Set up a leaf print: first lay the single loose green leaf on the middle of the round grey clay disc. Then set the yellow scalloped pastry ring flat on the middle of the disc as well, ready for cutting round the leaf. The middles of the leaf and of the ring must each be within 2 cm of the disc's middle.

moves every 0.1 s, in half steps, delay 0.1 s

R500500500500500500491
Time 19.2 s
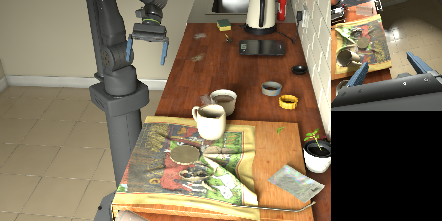C531 R473652579482576437402491518110

R511504498500498500500
R531510493500494500482
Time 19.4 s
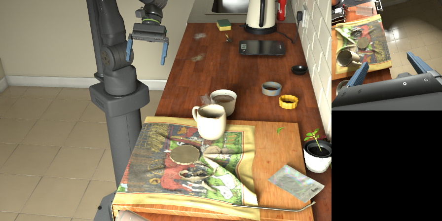C531 R474652579482576437402491518110

R553516486500492500500
R574524479498494499491
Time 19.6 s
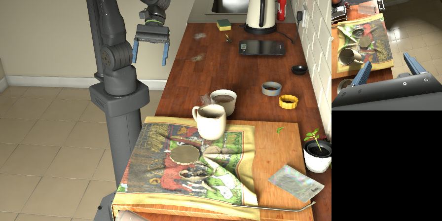C531 R478654578483576437402491515092

R591528475496498499500
R596530475494502498491
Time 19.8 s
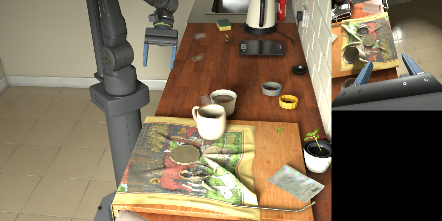C531 R487657576484575436401491514083

R597530475494504498500
R593530476494506498491
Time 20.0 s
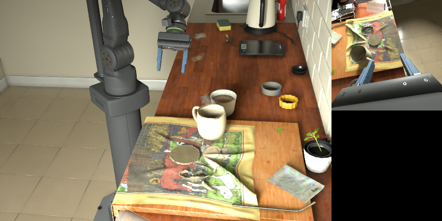C531 R498660573484574434402492515074

R596532475494508498500
R594530474494510498491
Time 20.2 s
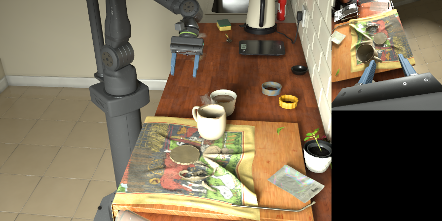C531 R508663571482573433402493519065

R596530475494510498500
R593530476494510500500
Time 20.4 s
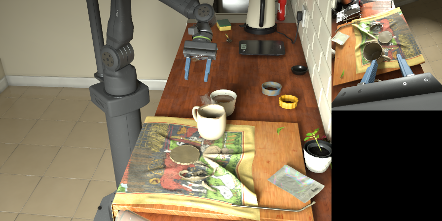C531 R519667568480571433403494523056

R591530475494512500500
R594530474494512498500
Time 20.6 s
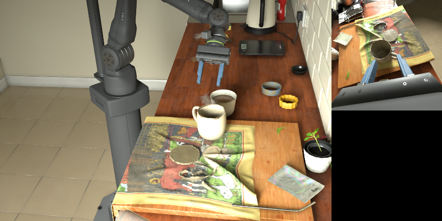C531 R529670565477570432404495527056

R593532476494512498500
R595534477494514498500
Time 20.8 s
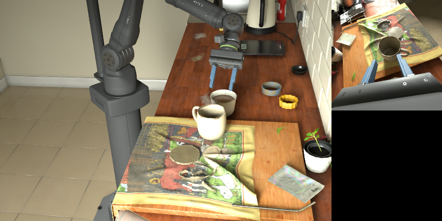C531 R540673562474569432405496532056

R591534475494514500500
R591538475494514500500
